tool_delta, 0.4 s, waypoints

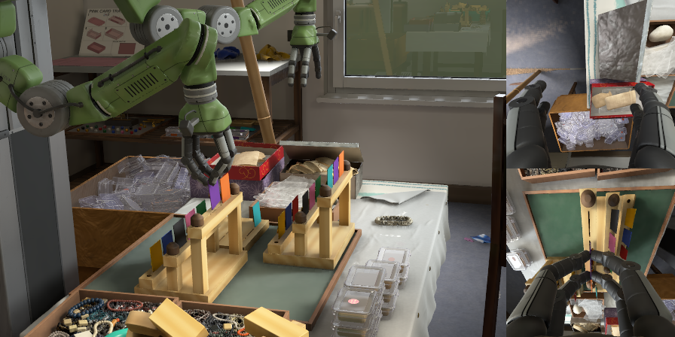R -89 391 1348, 8 99 10, -95 5 31, 0, tips 18 -6 146, 18 6 146, -18 6 146, -18 -6 146. L 137 327 2090, 0 100 0, -35 0 -94, 126, tips 18 74 147, 18 -74 147, -18 -74 147, -18 74 147. Base. Camera 621, -1 27 96, 100 3 0

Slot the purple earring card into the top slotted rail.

R501499506501501500501t501510496i500486493m500485493r500516492 L500500500500500500500 B500500500
